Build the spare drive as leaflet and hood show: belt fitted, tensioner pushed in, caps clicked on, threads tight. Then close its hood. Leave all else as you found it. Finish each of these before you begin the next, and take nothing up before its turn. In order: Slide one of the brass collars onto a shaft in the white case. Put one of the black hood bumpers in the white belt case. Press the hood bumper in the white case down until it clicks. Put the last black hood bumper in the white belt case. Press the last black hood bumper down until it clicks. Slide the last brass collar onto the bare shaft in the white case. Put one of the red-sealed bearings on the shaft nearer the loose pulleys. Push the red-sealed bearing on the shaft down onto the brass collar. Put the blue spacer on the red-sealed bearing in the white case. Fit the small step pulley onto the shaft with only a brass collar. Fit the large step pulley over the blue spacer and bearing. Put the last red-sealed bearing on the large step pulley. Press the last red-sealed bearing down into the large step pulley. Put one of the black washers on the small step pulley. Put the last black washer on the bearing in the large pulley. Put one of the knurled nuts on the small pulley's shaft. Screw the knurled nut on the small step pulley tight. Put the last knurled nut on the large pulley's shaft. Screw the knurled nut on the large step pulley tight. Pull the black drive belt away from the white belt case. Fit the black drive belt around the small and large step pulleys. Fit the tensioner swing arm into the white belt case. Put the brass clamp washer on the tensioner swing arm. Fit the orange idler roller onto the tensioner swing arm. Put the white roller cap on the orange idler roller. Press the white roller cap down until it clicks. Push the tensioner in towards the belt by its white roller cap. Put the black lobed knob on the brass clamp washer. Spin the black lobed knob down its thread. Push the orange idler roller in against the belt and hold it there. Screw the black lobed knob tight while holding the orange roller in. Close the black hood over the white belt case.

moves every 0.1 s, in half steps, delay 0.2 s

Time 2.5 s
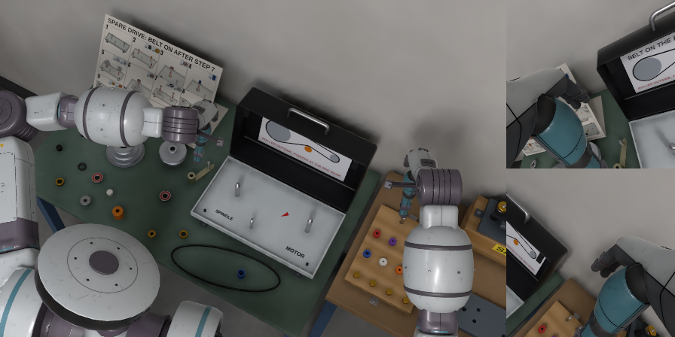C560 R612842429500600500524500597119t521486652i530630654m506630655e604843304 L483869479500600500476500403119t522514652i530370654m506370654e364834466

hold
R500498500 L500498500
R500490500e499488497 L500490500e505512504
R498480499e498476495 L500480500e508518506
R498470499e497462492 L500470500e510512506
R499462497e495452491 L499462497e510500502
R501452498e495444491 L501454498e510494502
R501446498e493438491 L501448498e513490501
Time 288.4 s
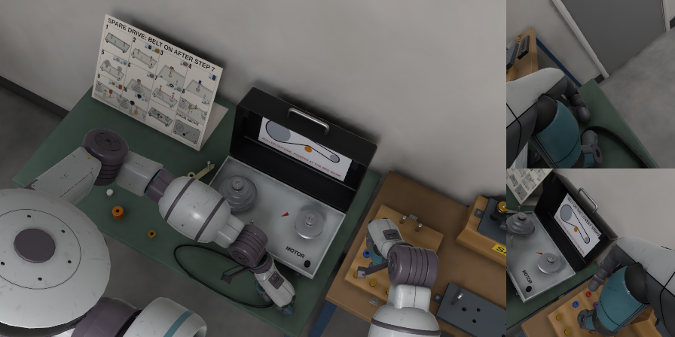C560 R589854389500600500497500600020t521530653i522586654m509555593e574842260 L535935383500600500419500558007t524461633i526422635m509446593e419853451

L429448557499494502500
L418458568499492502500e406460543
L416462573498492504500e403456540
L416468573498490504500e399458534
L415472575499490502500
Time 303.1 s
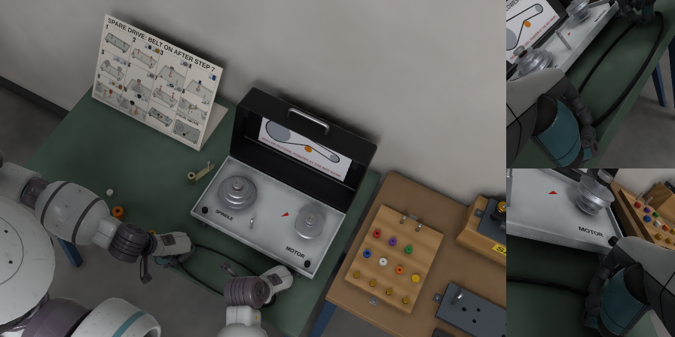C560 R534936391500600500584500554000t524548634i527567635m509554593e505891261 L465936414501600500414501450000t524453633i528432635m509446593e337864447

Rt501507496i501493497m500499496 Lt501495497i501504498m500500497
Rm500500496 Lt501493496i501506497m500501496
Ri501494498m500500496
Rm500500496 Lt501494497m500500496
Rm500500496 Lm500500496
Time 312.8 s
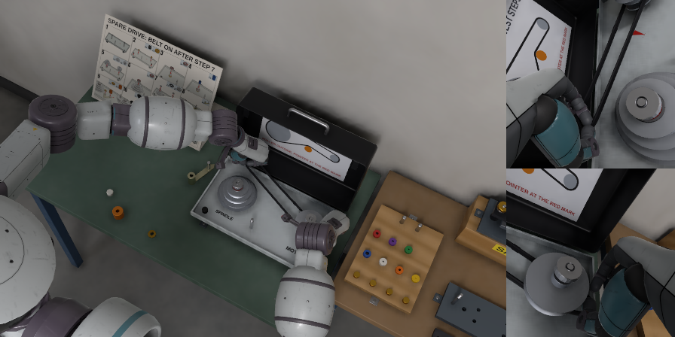C560 R573919426500600501573500569005t530539634i527575635m509555593e532881295 L514920489481596520402482494000t524451633i527432635m509444579e390833463

R506426490497492501500t502497500i500504500 L496460494495496496500
R503440497497482501500t503493500i499507500 L497440486486490486500
R502452501497470501500t502490500i499510500 L490434476482482482500
R498454504499464502500t501489500i499510499 L481438466482476480500
R494450504498462504500t501489500i499511499 L480444455486472481500e437496511
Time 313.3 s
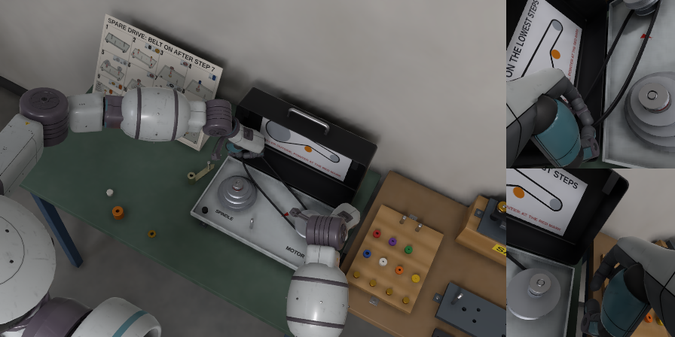C560 R577901423500600500570500571005t523540633i526577635m509555593e540873293 L511913492482597518402483492000t524452634i528433635m509444579e384830465

R491448505498460504500t500489506i498511505 L476448449487470484500
R490450509497460501500t497489511i497511511 L475456444490468487500
R486454512497460501500t496489515i497508514 L472468441493464491500
R481458514497460503500t498491513i498506513 L476488443497466492500
R476458516497460503500t502490509i499509509 L481514451497472497500
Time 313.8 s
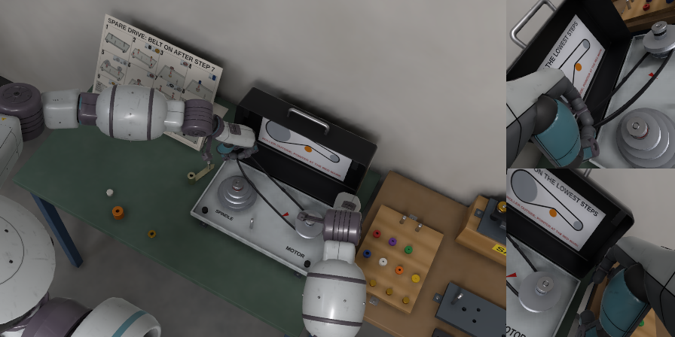C560 R575888424500600498541502591034t523521639i523596641m509555593e548864292 L506897479497600502405498468000t524452634i528433635m509444579e369830468

R470464520497460501500t502490504i500511504 L483540456498480499500
R466470525499462502500t501490501i500512501 L482548454499484502500e493532486
R463476526497462501500t499490500i500510500 L477548462501484503500e488530486
R459480526497460501500i500506500 L472540480502480501500e486528488
R456488527497460501500 L471536497500474500500
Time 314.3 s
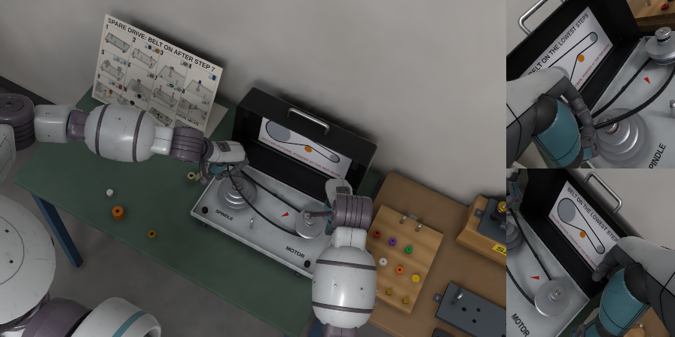C560 R570879427501600495510504599056t523506653i521610655m509555593e553858298 L501900468500600500414500449000t524452634i528433635m509444579e363838465

R454494527497460501500 L475530503500470500500
R454498527497460501500 L487520501500466500500
R455506525496462500500 L500516494499462502500
R457514525496462500500 L512510488499460502500e543526485
R456518523496460500500 L520504482502460501500e554524485
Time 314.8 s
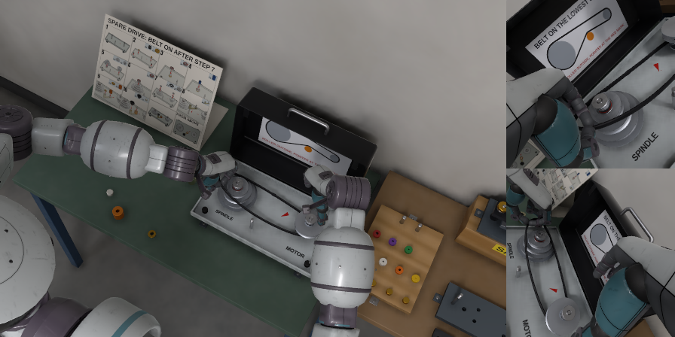C560 R558876435503600494472507596068t522498653i521618655m509555593e553857309 L494910465500600500429500429000t524452634i528433635m509444579e361846461

R459520522498460499500 L520500484502468501500t501495497i501504498m500500501
R457526521498462499500 Lt500500498i500499499m500501506
R459528520496462498500 Lt500505499i499493500m500499509
R460532518496460498500 Lt500507500i499491500m500501511
R465538516496460498500 L501500498500500500500m500502506
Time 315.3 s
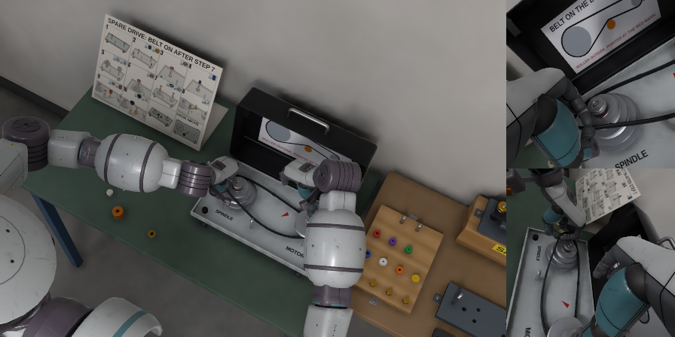C560 R548880440506600493444509582068t522498653i521618655m509555593e551858320 L498911461500600500452500412000t524452634i528433635m509444579e370852458

R471544512496460498500 Lm500501505
R482544508496464498500 L501494498
R490540504499470497500 L500484500
R495528502501478498500 L492466499
L481446494
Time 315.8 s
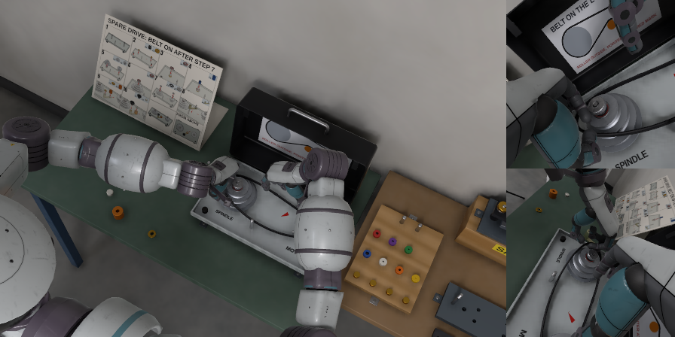C560 R539890444511599492418513555068t522498653i521618655m509555593e548859330 L498911461500600500452500412004t524459633i527424635m509446592e370851458

L477448493
L486470496e490482509
hold
hold
hold
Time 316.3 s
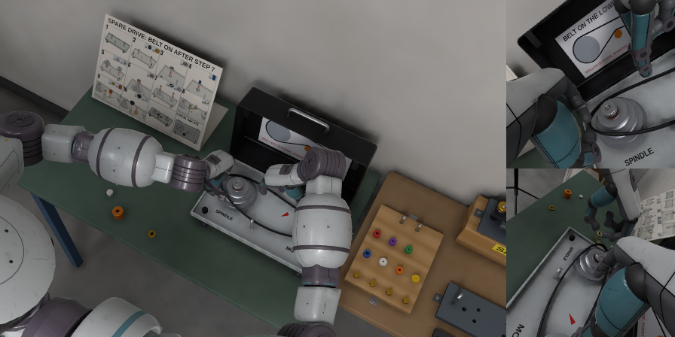C560 R539894444512599494413514547068t522498653i521618655m509555593e548860332 L494901460500600500452500412004t524459633i527424635m509445592e367848460

hold
hold
R498498499 L498498499
R496496498 L498496499
L498496499
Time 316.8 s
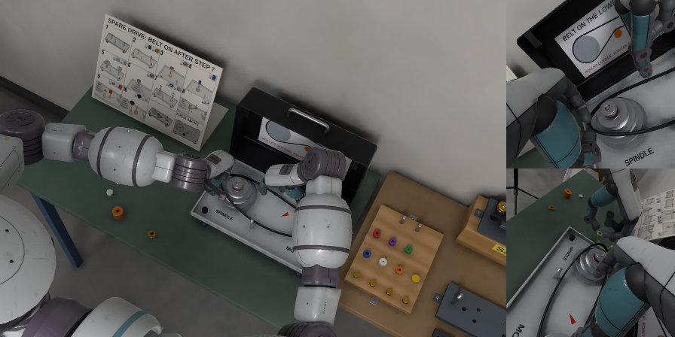C560 R539894445512599494413514547068t522498653i521618655m509555593e548860332 L494901460500600500452500412004t524459633i527424635m509445592e368847460

hold
hold
hold
R489526506 L475478503500510500500
R478552512 L449458507500518500500
R470576514 L417458513498524499500
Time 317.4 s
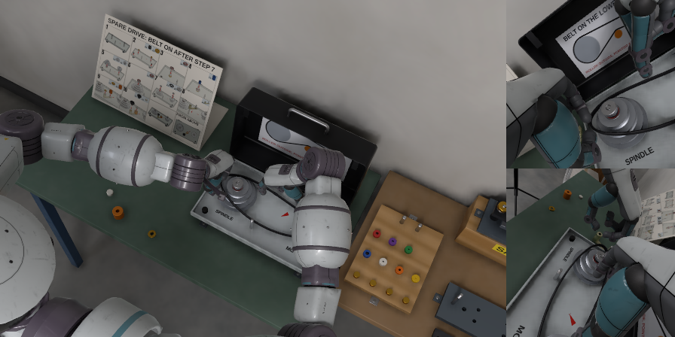C560 R538893444512599494413514547068t522498653i521618655m509555593e548860332 L494900460500600500452500412004t524459633i527424635m509445592e367847460

R476578512 L397474514496528498500e376460511
R485574505 L386488513497528501500e362458504
R490558498500500500500 L386494513497526501500e362460493
R485532489 L390500511498524499500e365462481
R471514481 L388506510498524499500e368460474
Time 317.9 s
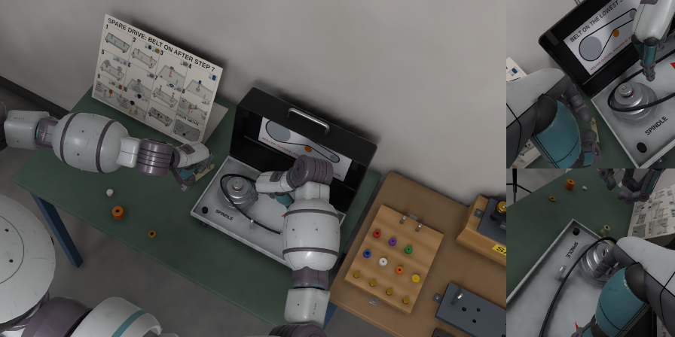C560 R533910447512599493413514547068t522498653i521618655m509555593e543866332 L474893463500600500435500424004t524459633i527424635m509445592e343839463

R463502480 L385510506498522499500e373460467
R461498484 L384508508500520500500e377456462
R459502489 L385510506500518500500
R460500497 L389510506500518500500
R461498501 L403510505500514500500
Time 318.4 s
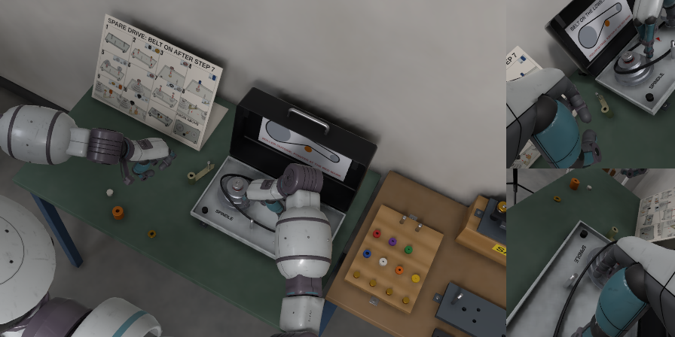C560 R526914443512599494413514547068t522498653i521618655m509555593e541869328 L446894465500600500422500438004t524459633i527424635m509445592e310829457

R460500503 L422508505499512502500
R461500510 L456506501
R463500515 L484502502
R467502521
R468502526
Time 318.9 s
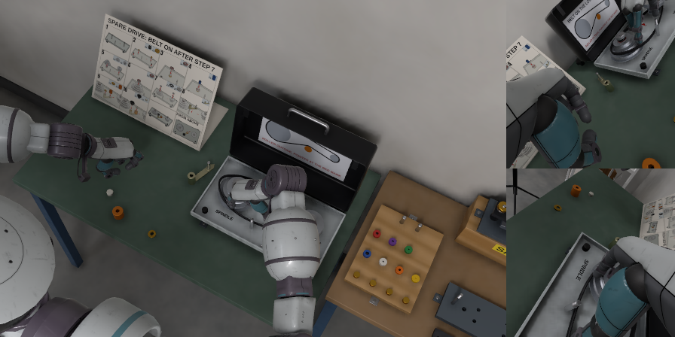C560 R516914444512599494413514547068t522498653i521618655m509555593e539872329 L424896466500600500415500448004t524459633i527424635m509445592e289820447

R471500529
R475498533
R481498535
R487500538
R495502539
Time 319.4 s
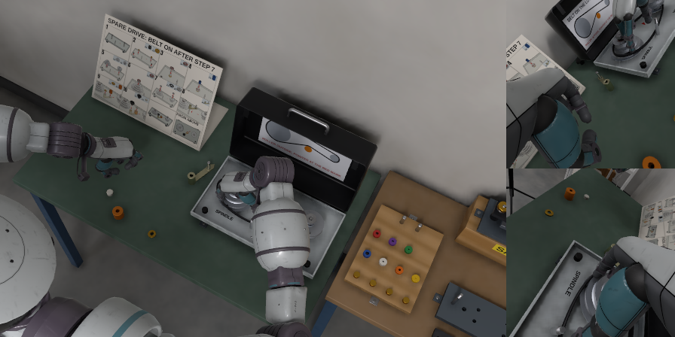C560 R509914449512599493413514547068t522498653i521618655m509555593e535873336 L424896466500600500415500448004t524459633i527424635m509445592e289820447

R500502541
R507504542
R513506542m499500502
R521506539
R525504534
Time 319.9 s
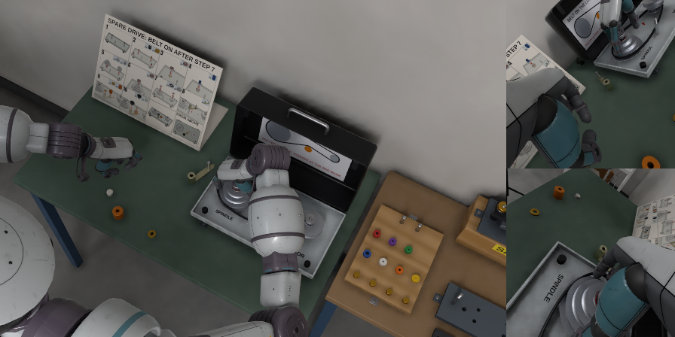C560 R507914459512599494413513547067t522498653i521618655m509554592e532872345 L424896466500600500415500447004t524459633i527424635m509445592e289820447

R529502529
R532498526
R537498522m501500500
R539498516
R541500511i498501499m500500499 L500502500
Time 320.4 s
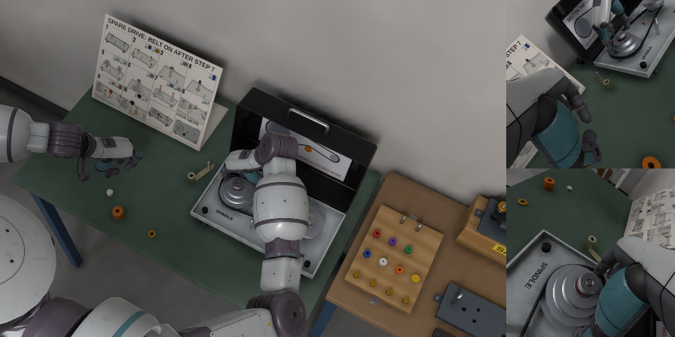C560 R513914468512599493413513547068t522498653i523618655m508554594e531868353 L424896466500600500415500447004t524459633i527424635m509445592e289820447

R543498505i497500499
R545498497i496499500
R542500492i496497500
R541500485
R539500479i498496501
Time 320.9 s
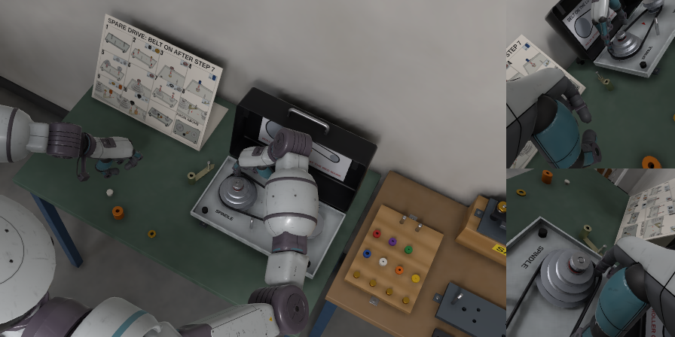C560 R523914470512599493412514546069t522498653i523621654m508554593e533865355 L424896466500600500415500447004t524459633i527424635m509445592e289820447

R533500473i501499500
R529494473i502500500
R521464481
R514436488
R507426494
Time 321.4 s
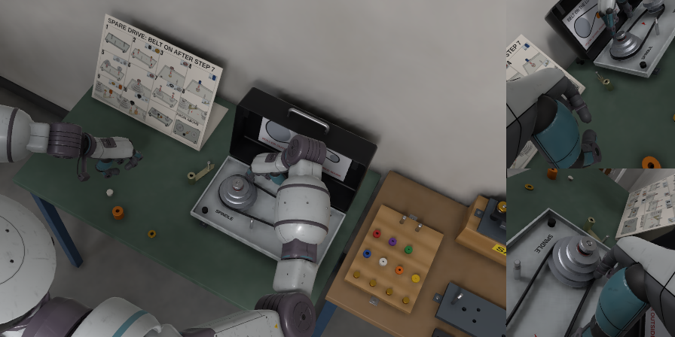C560 R532914465512599494413513547068t522498653i521617654m508554593e536865350 L424897466500600500415500447004t524459633i527424635m509445592e289820447

R504440495
R503464497
hold
hold
hold
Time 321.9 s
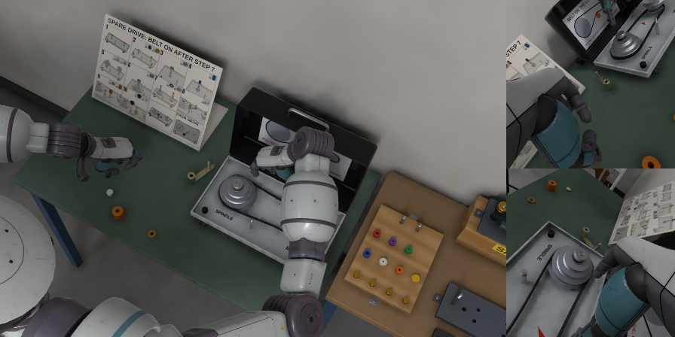C560 R534899463512599494413514547068t522498653i521618654m508554593e540860349 L424897466500600500415500447004t524459633i527424635m509445592e289820447

hold
hold
hold
R499502502
hold
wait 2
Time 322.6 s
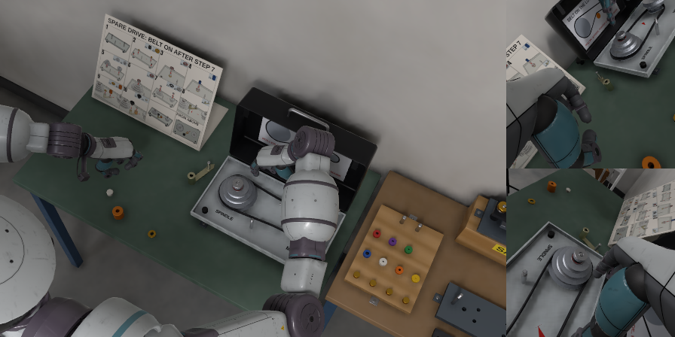C560 R534899463512599493413514547068t522498653i521618654m508554593e540860349 L424896466500600500415500447004t524459633i527424635m509445592e289820447

hold
Rt500499500i502502500m500500505
Rt500495500i505506500m499507527
Rt500491500i508508501m499535553
Rt500490499i508507500m500565553
Ri507506499m502561531
Rm502543508
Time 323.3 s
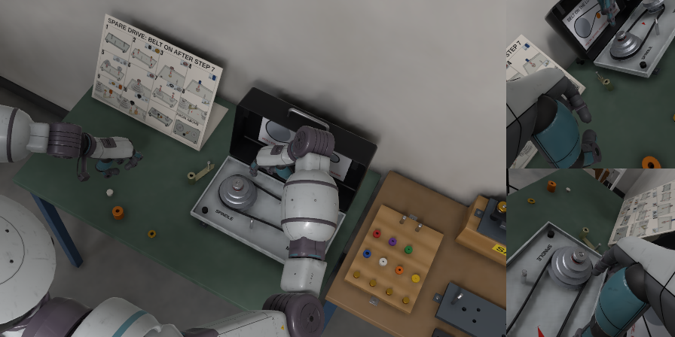C560 R534900463512599493413514547080t521492653i526624654m507562623e540860350 L424896466500600500415500447004t524459633i527424635m509445592e289820447

Rm501519500
hold
R497496501
R484478508502498501500
R462460519503494503500t500501500i500495501m500498500
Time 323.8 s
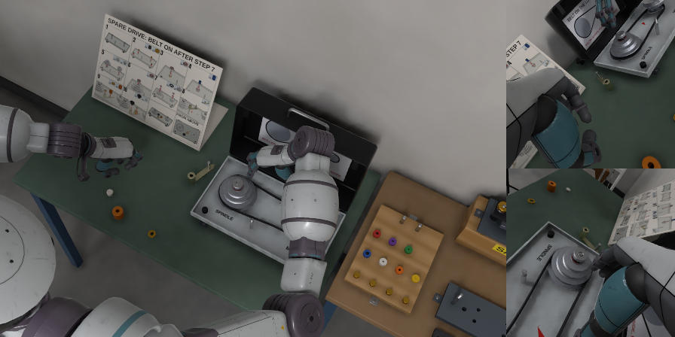C560 R534900463512599493413514547119t521486652i533630653m509629654e540860350 L424896466500600500415500447004t524459633i527424635m509445592e289820447

R433464531503494503500t500505501i500491501m500494500
R413484538503494503500t500508501i500489501m500491500
R400502539502494505500t500510501i500490500m500490500
R401504535504496506500t500510500i500490500m500490500
R401512530504498506500t500510500i500490500m500489500
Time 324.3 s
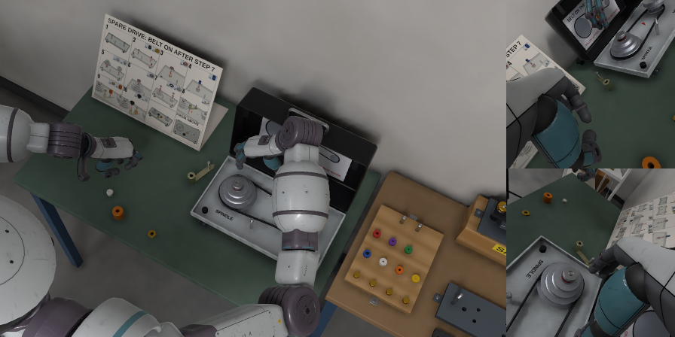C560 R522894468510599496411511544111t522491653i533620655m509624654e537860355 L424897466499600500415500447004t524459633i527424635m509445592e289820447

R401518526504500506500t500511500i501489500m500489500
R401526524502502505500t500511500i501489500m500489500
R401530524502504505500t500511500i500489500m500489500
R405538526501504507500t500511500i500489500m500489500
R412544524503504508500t500511500i500489500m500489500
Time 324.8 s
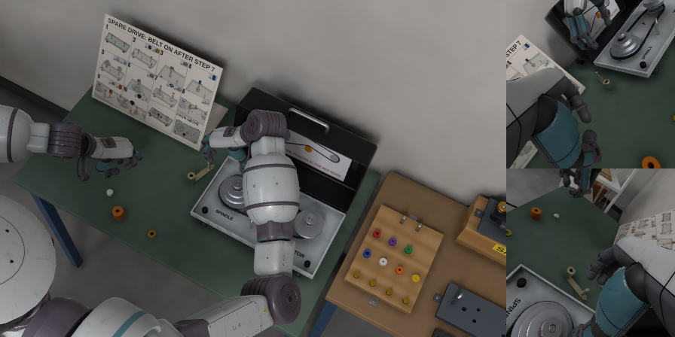C560 R497897476506600498410506543077t522508653i534604655m509607654e527866362 L424896466499600500415500447004t524459633i527424635m509445592e289820447

R434552518502506505500t500510500i500495500m500489500
R453550513502504505500t500509500i500496500m500495500
R478532506t500502500m500496500
R493514501t500502500
Ri500499500
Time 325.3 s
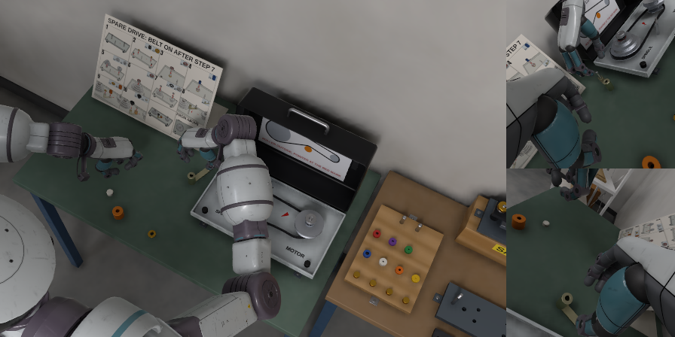C560 R478907482501600499412501547049t522522653i534591655m509592654e516873365 L424897466500600500415500447004t524459633i527424635m509445592e289820447

Rt500505499i500497499m500497499
Rt500502500i499500500m501500500
Rt500502500i500499500m500499500
Rt500499501i500501501m500501501
R497510497i500501500
R489528489i500501500m500501500
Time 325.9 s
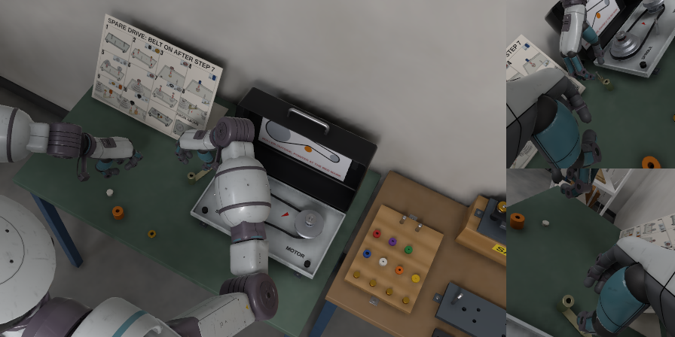C560 R476910482500600500412500547041t522527653i533589654m509588654e515874365 L424897466500600500415500447004t524459633i527424635m509445592e289820447

R482550482
R479562478
R484558482
R491546490
R495534496
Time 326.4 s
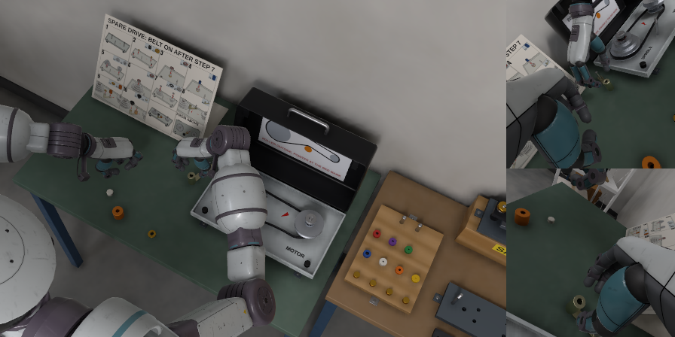C560 R473918479500600500412500547043t521526654i534589655m509589654e513878362 L424897466500600500415500447004t524459633i527424635m509445592e289820447

R498530499
R499524497
hold
R500502500
hold
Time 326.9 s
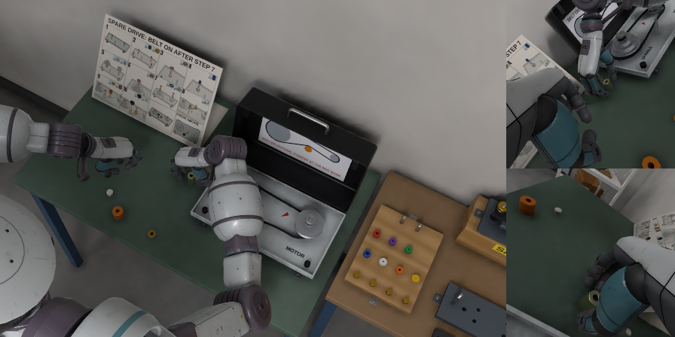C560 R472928478500600500412500547043t521526654i534589655m509589654e511881359 L424897466500600500415500447004t524459633i527424635m509445592e289820447

Rt500505500i500497500m500497500
Rt500507500i500495500m500495500
Ri500495500
Rt500506500i500495500m500495500
Rt500505500i500495500m500495500
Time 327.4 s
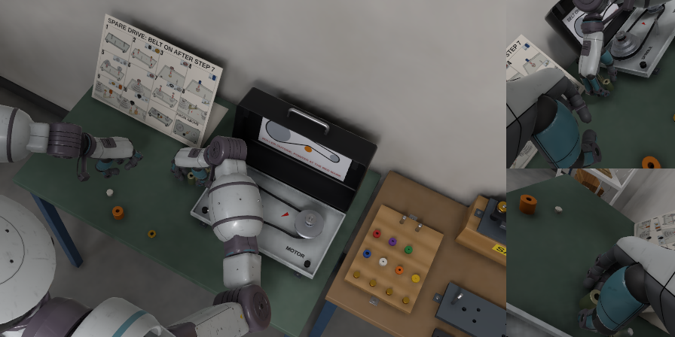C560 R472928478500600500412500547034t522531654i534586655m509586654e511881359 L424897466500600500415500447004t524459633i527424635m509445592e289820447

Rt500505500i500495500m500495500
Rt500505500i500495500m500495500
Rt500500499i500495500m500495500
Ri500495500m500495500
Ri500495500m501500500
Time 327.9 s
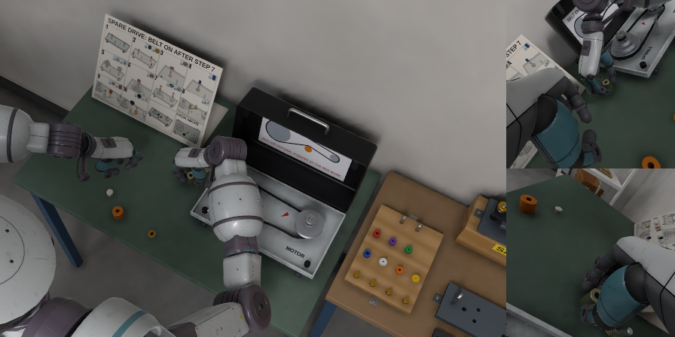C560 R472928478500600500412500547020t522538654i534578655m509579655e511881359 L424896466500600500415500447004t524459633i527424635m509445592e289820447

Ri500495500m500501500
Ri500494500
Rt500502500i500498499m500498499
Rt500508498i499497498m500495498
Rt501511498m500494498
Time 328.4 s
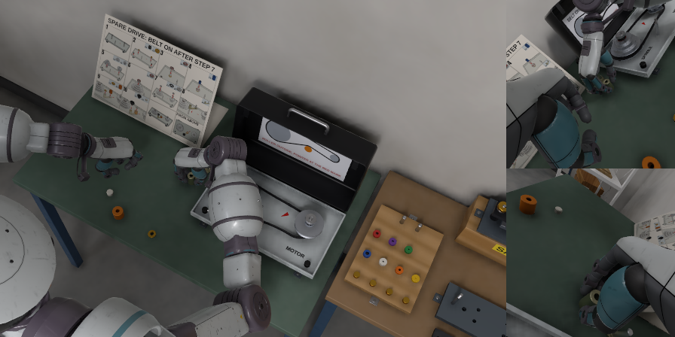C560 R472928478500600500412500547018t522536653i534571655m509578655e511881359 L424896466500600500415500447004t524459633i527424635m509445592e289820447

Ri499497499
Rt501511497i499495498m499495498
Rt501512496i499494498m499494497
hold
Rt501513497m500493498
